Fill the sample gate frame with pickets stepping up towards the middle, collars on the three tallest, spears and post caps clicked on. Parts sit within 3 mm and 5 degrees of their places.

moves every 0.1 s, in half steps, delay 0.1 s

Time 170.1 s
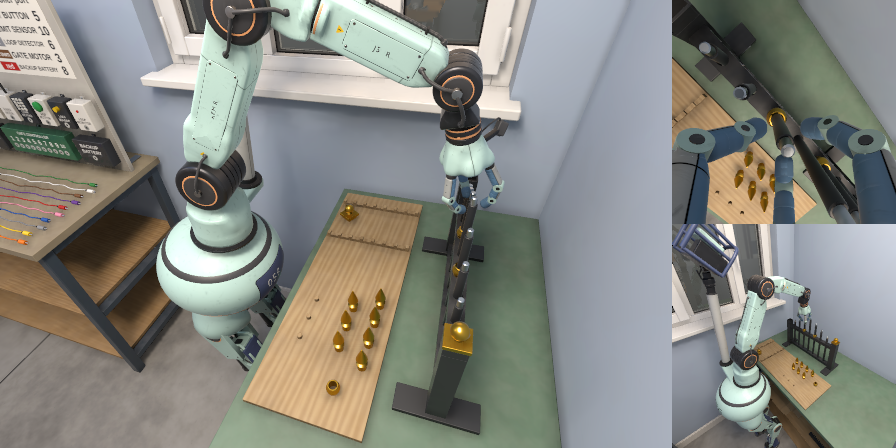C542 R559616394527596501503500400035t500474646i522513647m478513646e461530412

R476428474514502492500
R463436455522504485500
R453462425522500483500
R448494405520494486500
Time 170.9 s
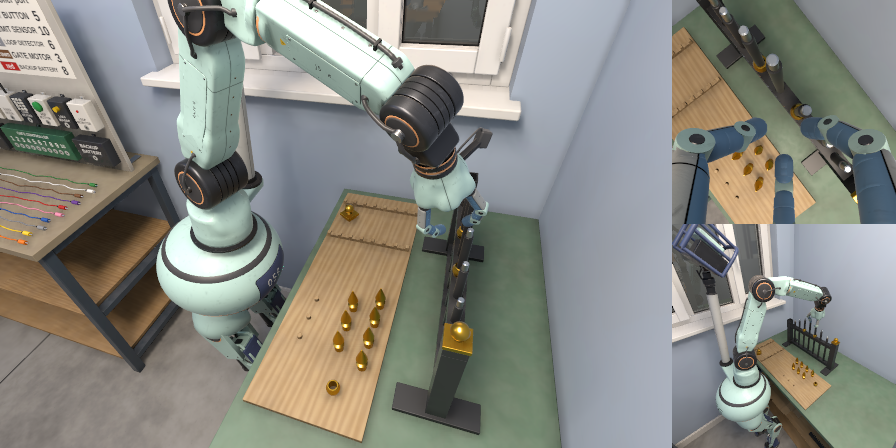C542 R540608366533591526512523404035t500474646i522513647m478512646e452528403

R430590441487478517500
R440598447473480513500
R448606449459482505500
R452608452451482498500
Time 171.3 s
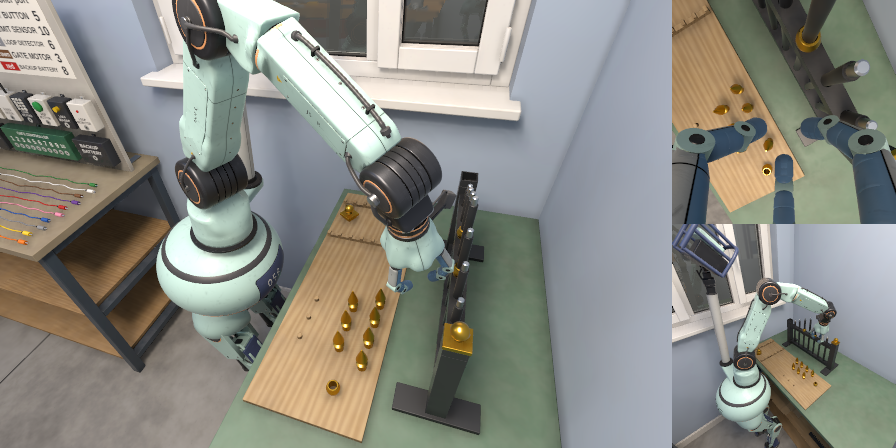C542 R525628353520596518525513404035t500474646i522513647m478512646e455531397

R447604452447484496500
R444598454453490494500
R432592461468500500500
R419586468485508506500
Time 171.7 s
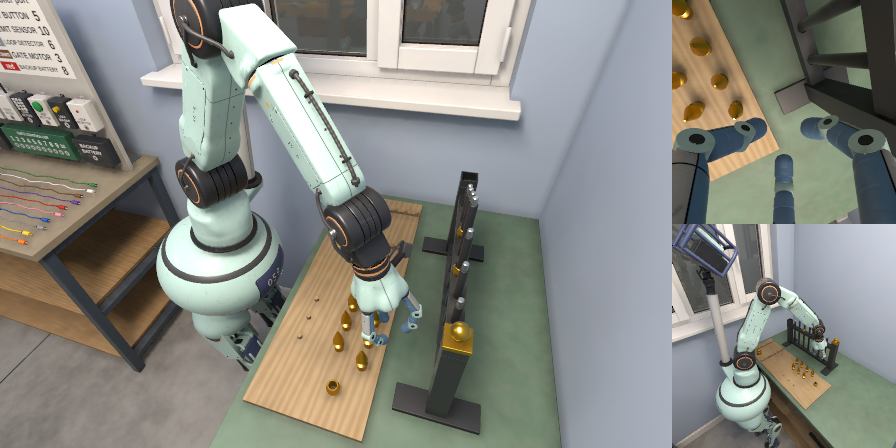C542 R513651342523597488534480408035t500474646i522513647m478512646e455531396

R409584474506514510500
R408580479523518517500
R418574482530514517500
R437566485530508513500
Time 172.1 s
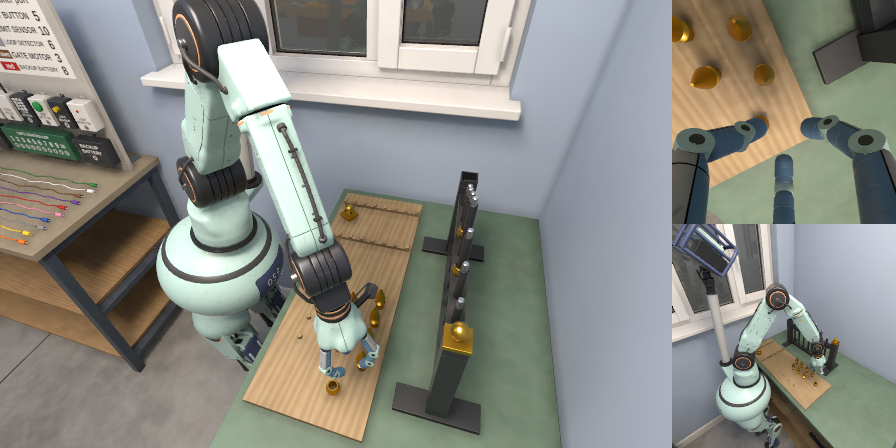C542 R494669336513599494525491404035t500474646i522513647m478512646e457536386

R463548491520502507500
R484530496509500504500
hold
R500504500
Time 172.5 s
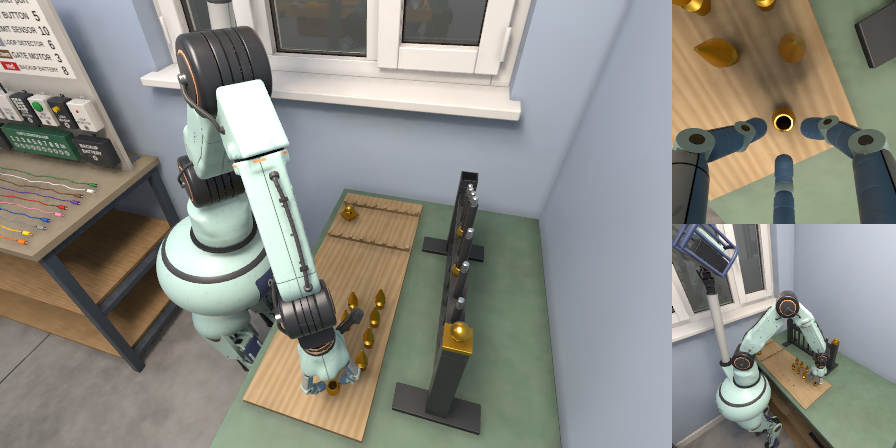C542 R486678335508599507524505403035t500474646i522513647m478512646e459543374

hold
hold
R500508500
R501520502
